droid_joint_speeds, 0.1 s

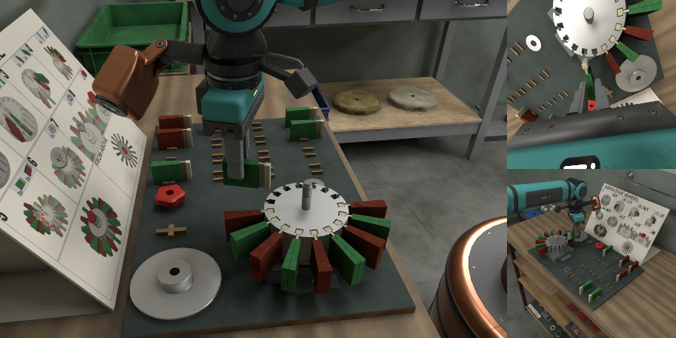R joints -14 15 85 0 80 27, 785 180 124, 0 0 -100, 23 97 0, 13. Camera 755 647 441, 2 -82 -57, -100 -1 -1

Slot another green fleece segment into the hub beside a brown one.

[-0.02, 0.00, 0.00, 0.00, 0.00, 0.04, 1.00]
